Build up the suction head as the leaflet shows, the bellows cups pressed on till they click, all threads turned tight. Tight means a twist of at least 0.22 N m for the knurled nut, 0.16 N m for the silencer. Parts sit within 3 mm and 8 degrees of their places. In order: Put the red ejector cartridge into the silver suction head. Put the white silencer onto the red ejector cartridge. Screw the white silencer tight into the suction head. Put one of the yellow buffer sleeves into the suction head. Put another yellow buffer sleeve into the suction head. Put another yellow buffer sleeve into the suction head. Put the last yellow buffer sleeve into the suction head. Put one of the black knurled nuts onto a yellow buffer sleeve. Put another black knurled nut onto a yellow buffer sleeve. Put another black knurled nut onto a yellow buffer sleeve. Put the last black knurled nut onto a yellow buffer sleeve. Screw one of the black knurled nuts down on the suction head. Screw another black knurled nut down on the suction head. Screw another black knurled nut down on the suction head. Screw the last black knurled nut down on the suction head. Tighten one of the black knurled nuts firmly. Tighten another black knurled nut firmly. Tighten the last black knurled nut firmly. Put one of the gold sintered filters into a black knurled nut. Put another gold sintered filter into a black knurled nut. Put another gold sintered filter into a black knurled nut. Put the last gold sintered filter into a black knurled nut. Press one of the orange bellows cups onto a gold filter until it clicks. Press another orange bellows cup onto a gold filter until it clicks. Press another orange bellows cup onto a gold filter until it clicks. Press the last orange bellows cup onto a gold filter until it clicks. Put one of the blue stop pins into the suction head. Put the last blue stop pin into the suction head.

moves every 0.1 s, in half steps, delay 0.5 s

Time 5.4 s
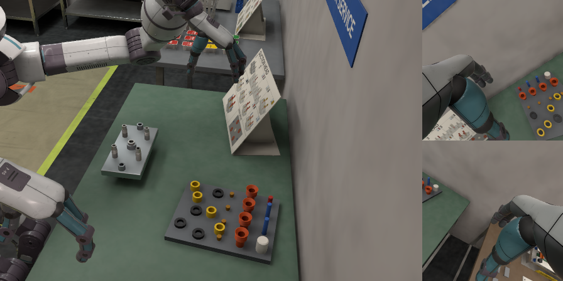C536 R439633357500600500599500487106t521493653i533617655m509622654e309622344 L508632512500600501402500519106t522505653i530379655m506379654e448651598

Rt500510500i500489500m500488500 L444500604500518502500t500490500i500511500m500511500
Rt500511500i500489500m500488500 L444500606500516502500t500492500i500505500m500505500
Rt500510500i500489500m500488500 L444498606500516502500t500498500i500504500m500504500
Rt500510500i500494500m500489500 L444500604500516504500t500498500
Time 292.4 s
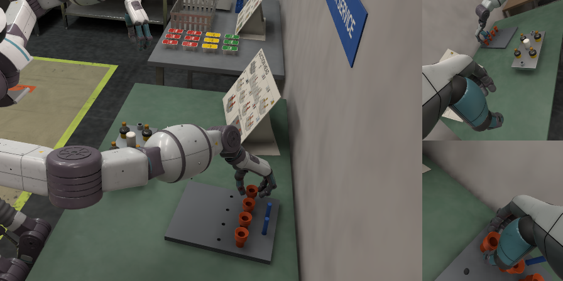C536 R546729494500600500600500505038t521530653i534587655m509589654e433652418 L438669641500600500439500579050t521477653i530407655m506406654e320648680

Ri500501500m500496501
Rm500496501
Rt500502500i500499500m500501500
Rt501510498i499494499m500497498
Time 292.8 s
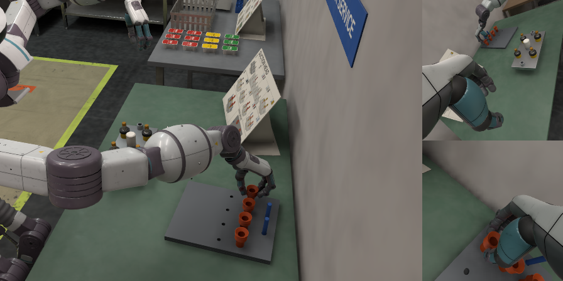C536 R546729494500600500600500505029t521533653i534582655m509583654e433652418 L438669641500600500439500579050t521477653i530407655m506406654e320648680

Rt501515496i499492498m500496497
Rm500495498
Rt501515496i499491497m500494497
Rt502516496i499490497m499493497
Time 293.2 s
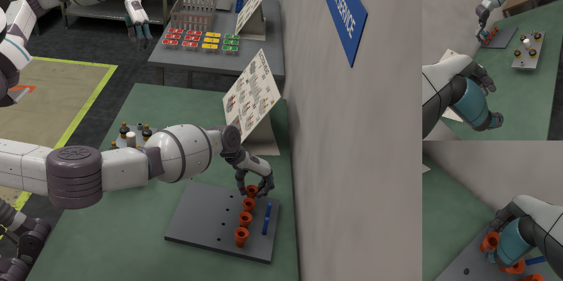C536 R546729494500600500600500505029t521532653i534583655m509580655e433652418 L438669641500600500439500579050t521477653i530407655m506406654e320648680

R500492500t502517495i498489497m499492497
R500478500t502518495
R494456502m500493498
R484430506t502521494i499488497m500492498
